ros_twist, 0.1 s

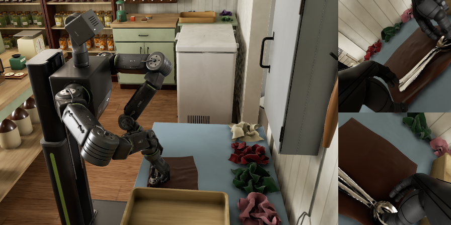R 388 -193 791, -30 1 -95, 95 -6 -30, 30, tips 13 18 104, 20 61 105, 5 61 105, -8 34 55, -18 33 50. L 340 -44 798, 10 0 -99, -99 0 -10, 37, tips 12 -14 104, 20 -64 106, 5 -64 105, -8 -34 56, -18 -33 50. Base. Camera 596 -1253 1675, -13 87 -47, 99 13 -3

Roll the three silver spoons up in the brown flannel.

right_twist: {linear: {x: 0.000, y: 0.000, z: 0.000}, angular: {x: 0.00, y: 0.00, z: 0.00}}
right_gripper: {position: 0.030}
right_thumb: {thumb_x: 0.000, thumb_y: 0.000, thumb_z: 0.000}
right_index: {index_x: 0.000, index_y: 0.000, index_z: 0.000}
right_middle: {middle_x: 0.000, middle_y: 0.000, middle_z: 0.000}
right_ring: {ring_x: 0.000, ring_y: 0.000, ring_z: 0.000}
right_little: {little_x: 0.000, little_y: 0.000, little_z: 0.000}
left_twist: {linear: {x: 0.000, y: 0.000, z: 0.000}, angular: {x: 0.00, y: 0.00, z: 0.00}}
left_gripper: {position: 0.038}
left_thumb: {thumb_x: 0.000, thumb_y: 0.000, thumb_z: 0.000}
left_index: {index_x: 0.000, index_y: 0.000, index_z: 0.000}
left_middle: {middle_x: 0.000, middle_y: 0.000, middle_z: 0.000}
left_ring: {ring_x: 0.000, ring_y: 0.000, ring_z: 0.000}
left_little: {little_x: 0.000, little_y: 0.000, little_z: 0.000}
cmd_vel: {linear: {x: 0.000, y: 0.000}, angular: {z: 0.00}}
